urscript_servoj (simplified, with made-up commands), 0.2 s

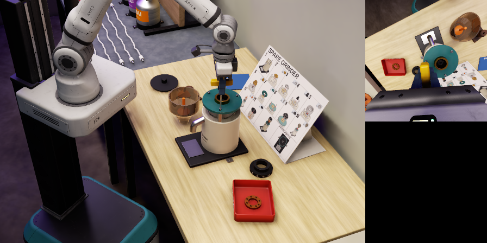R joints -25 23 108 0 49 167, 510 209 301, 0 0 -100, -61 79 0, 16. Torso joints 574. Base. Camera 1201 -1017 1343, -43 63 -64, 82 57 0
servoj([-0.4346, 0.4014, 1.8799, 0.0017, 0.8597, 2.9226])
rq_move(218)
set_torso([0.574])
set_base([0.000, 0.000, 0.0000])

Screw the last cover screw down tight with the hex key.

servoj([-0.4343, 0.4012, 1.8842, 0.0025, 0.8516, 2.9174])
rq_move(254)
set_base([0.000, 0.000, 0.0005])
